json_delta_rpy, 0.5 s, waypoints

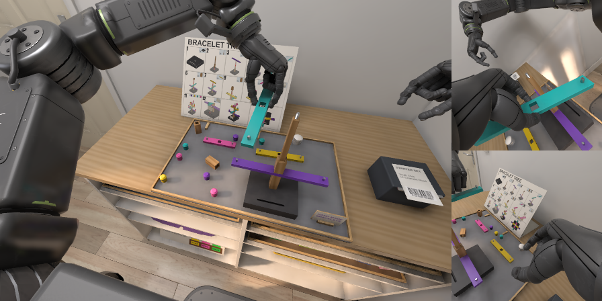R 494 -240 299, -21 45 -87, 91 43 0, 20, tips 13 16 105, 13 62 105, 5 36 62, -9 34 56, -18 33 50. L 465 28 284, -18 -6 -98, 16 98 -9, 12, tips 14 -22 105, 13 -54 105, 5 -37 54, -8 -35 48, -18 -34 44. Base. Camera 130 19 493, 65 17 -74, 26 -97 0

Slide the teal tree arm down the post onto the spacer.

{"right": {"position": {"x": -0.2, "y": -0.6, "z": -0.2}, "thumb": {"thumb_x": -0.1, "thumb_y": 0.1, "thumb_z": 0.0}, "index": {"index_x": -0.1, "index_y": -0.2, "index_z": 0.0}, "middle": {"middle_x": 0.0, "middle_y": 0.0, "middle_z": -0.5}, "ring": {"ring_x": -0.1, "ring_y": 0.7, "ring_z": -0.9}, "little": {"little_x": 0.2, "little_y": 0.0, "little_z": 0.0}}, "left": {"position": {"x": -25.1, "y": -65.8, "z": 29.1}, "rotation": {"roll": 7.7, "pitch": 12.2, "yaw": 9.7}, "grip": 0.01, "thumb": {"thumb_x": 0.0, "thumb_y": -6.0, "thumb_z": -1.0}, "index": {"index_x": 0.7, "index_y": 4.8, "index_z": -0.9}, "middle": {"middle_x": 0.0, "middle_y": 0.7, "middle_z": 1.4}, "ring": {"ring_x": 0.0, "ring_y": 0.0, "ring_z": 1.2}, "little": {"little_x": 0.3, "little_y": 0.0, "little_z": 0.2}}, "base": {"forward": -0.1, "left": -0.2, "turn_left": 0.0}}
